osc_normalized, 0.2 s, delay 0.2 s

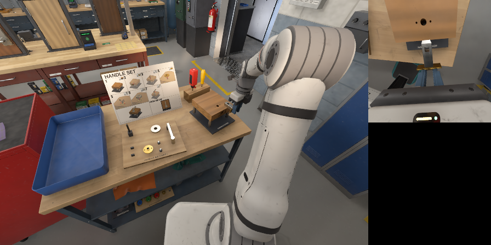R 575 -99 165, 0 0 -100, 59 -81 0, 15. Base. Camera 4 152 677, 68 2 -73, 3 -100 0

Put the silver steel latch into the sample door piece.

[-0.031, -0.004, -0.175, 0.000, 0.000, 0.000, 0.99, 0.000, 0.000, 0.000]
